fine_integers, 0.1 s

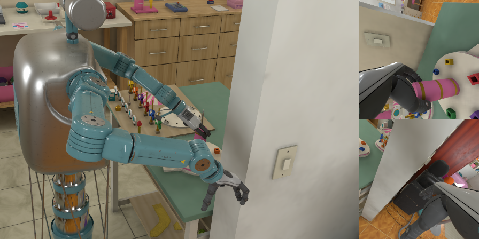R 347 -570 265, 0 0 -100, 100 0 0, 96, tips 15 -12 123, 21 106 124, 4 106 125. L 545 -19 140, 59 19 -78, -33 94 -2, 50, tips 14 -13 125, 21 -78 126, 4 -78 126. Base. Camera -193 -1385 1084, 37 79 -50, 92 -39 7
34689,-57024,26506,-22220,-22207,-4,9600,1503,-1202,12307,2121,10564,12425,404,10633,12533,54524,-1851,14046,-4182,24368,1252,5006,1385,-1338,12452,2097,-7845,12550,404,-7843,12556,0,0,0

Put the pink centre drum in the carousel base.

34691,-57026,26505,-22220,-22208,-4,9600,1500,-1198,12308,2123,10560,12426,403,10630,12534,54553,-1834,14060,-4187,24361,1249,6508,1489,-570,12451,2096,-8712,12550,404,-8707,12556,3,1,0
